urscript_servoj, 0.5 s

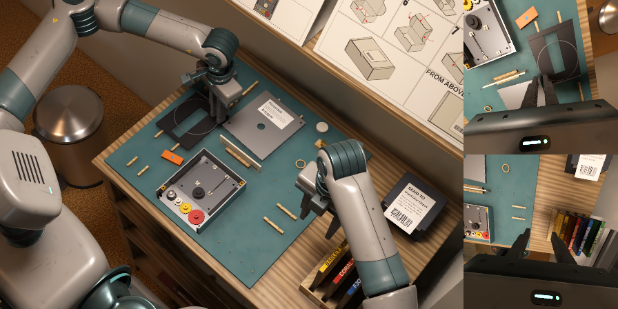R joints 104 60 -84 118 105 -103 59, 499 -330 186, 0 0 -100, 1 -100 0, 56. L joints 95 23 -93 94 -85 88 59, 619 65 67, 0 0 -100, 20 98 0, 15. Torso joints 564. Base. Camera -27 -510 1331, 40 32 -86, 67 -74 3
servoj([1.8196, 1.0517, -1.4609, 2.0549, 1.8362, -1.7950, 1.0325]) # right
rq_move(143) # right
servoj([1.6584, 0.3959, -1.6229, 1.6407, -1.4902, 1.5441, 1.0374]) # left
rq_move(226) # left
set_torso([0.564])
set_base([0.000, 0.000, 0.0000])

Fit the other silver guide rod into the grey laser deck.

servoj([1.6270, 0.4450, -1.6212, 1.2888, -1.5169, 1.5525, 0.4520]) # left
set_base([0.000, 0.000, 0.0001])
